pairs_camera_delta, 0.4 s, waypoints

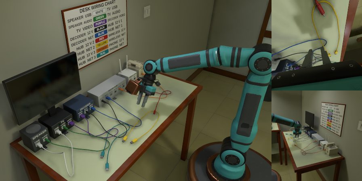R 31 77 1392, -29 93 23, 74 37 -56, 27. Base. Camera 915, 0 -84 -54

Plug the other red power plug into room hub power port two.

position x=+86 y=+1 z=+48 rotation rx=+3.7 ry=-18.5 rz=-15.2 | base forward=+0 left=+0 turn_left=+0.0
